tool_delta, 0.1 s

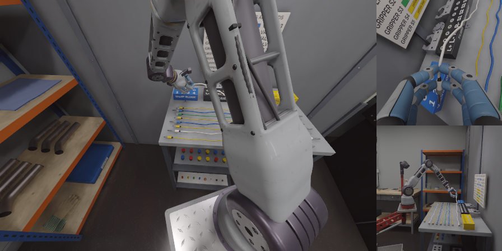R 6 373 648, 52 63 58, 28 51 -81, 0, tips 18 -7 147, 18 7 146, -18 11 145, -18 -11 146. Camera 500, 0 74 68, 100 0 0

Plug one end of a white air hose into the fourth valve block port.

R512489500522517486500t500530479i500459470m500462474r500541472
